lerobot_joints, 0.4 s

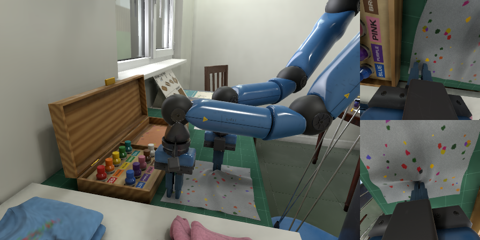R joints -46 37 52 0 -89 -44, 472 191 14, 0 0 -100, 100 1 0, 2. L joints 16 26 71 0 -97 -106, 572 360 16, 0 0 -100, -100 -1 0, 12. Torso joints 640. Base. Camera 458 857 391, 20 -92 -33, -97 -23 4
{"right_j1.pos": -46.1, "right_j2.pos": 37.0, "right_j3.pos": 52.4, "right_j4.pos": -0.1, "right_j5.pos": -89.5, "right_j6.pos": -44.5, "right_grip.pos": 2, "left_j1.pos": 16.4, "left_j2.pos": 26.4, "left_j3.pos": 70.8, "left_j4.pos": 0.0, "left_j5.pos": -97.3, "left_j6.pos": -105.9, "left_grip.pos": 12, "t1.pos": 640.1, "forward.pos": 0.0, "left.pos": 0.0, "turn_left.pos": 0.0}

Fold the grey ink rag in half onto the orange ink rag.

{"right_j1.pos": -46.0, "right_j2.pos": 37.1, "right_j3.pos": 52.0, "right_j4.pos": 0.0, "right_j5.pos": -89.3, "right_j6.pos": -44.6, "right_grip.pos": 0, "left_j1.pos": 16.9, "left_j2.pos": 23.6, "left_j3.pos": 79.6, "left_j4.pos": 0.1, "left_j5.pos": -103.3, "left_j6.pos": -106.5, "left_grip.pos": 12, "t1.pos": 639.9, "forward.pos": 0.0, "left.pos": 0.0, "turn_left.pos": 0.0}
